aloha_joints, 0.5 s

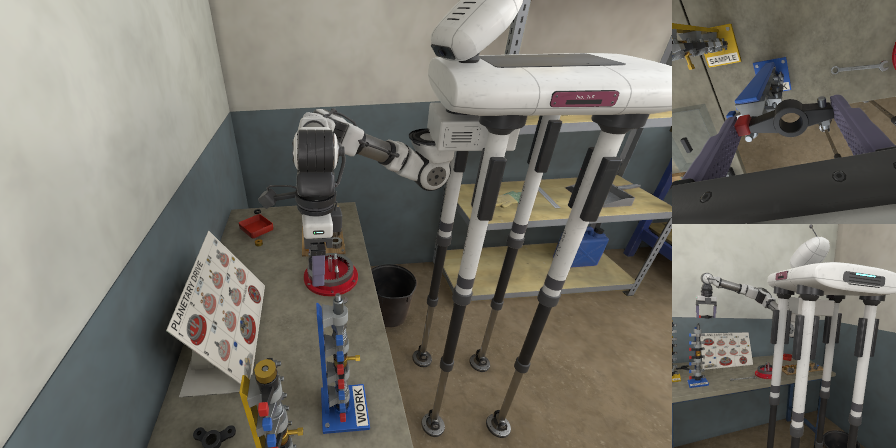R joints -19 117 -85 76 -68 100 87, 523 490 419, 6 1 -100, 20 -98 0, 87. Torso joints 654. Base. Camera 434 1014 845, 8 -84 -54, -100 -7 -3
[-0.324, 2.043, -1.482, 1.334, -1.185, 1.751, 1.511, 0.79, 0.654, 0.000, 0.000, 0.000]

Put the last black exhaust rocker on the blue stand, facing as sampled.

[-0.502, 2.023, -1.524, 1.232, -1.148, 1.752, 1.647, 0.70, 0.654, 0.000, 0.000, 0.000]
